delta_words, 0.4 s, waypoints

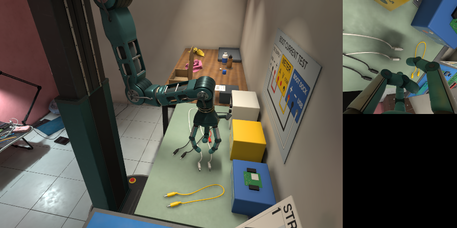R 121 541 603, -2 93 -38, -28 -37 -89, 37, tips 0 29 107, 22 13 152, -22 13 152. Base. Camera 629, -1 54 84, 100 2 0

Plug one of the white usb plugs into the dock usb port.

R left 2 down 24 near 5 tipnear 19 ccw 16 tipleft 8 close 1t500500500i500500500m500500500 B500500500
